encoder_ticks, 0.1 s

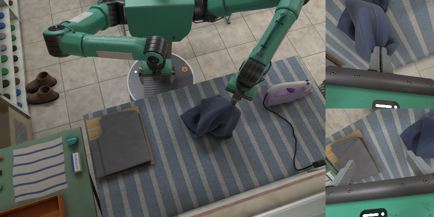R joints 122 22 -91 96 -59 98 -104, 501 -29 1161, 0 0 -100, 0 100 0, 110. L joints -33 136 39 103 124 -70 6, 579 299 1081, 12 -7 -99, 52 85 0, 3. Torso joints 552. Base. Camera 987 -28 2037, -38 2 -93, 6 100 -1
3434,2297,1017,3142,1373,3160,867,110,1667,3596,2489,3214,3463,1247,2117,3,552,0,0,2048

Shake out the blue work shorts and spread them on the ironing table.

3433,2297,1017,3142,1372,3160,867,110,1692,3598,2521,3201,3468,1204,2216,3,552,0,0,2048
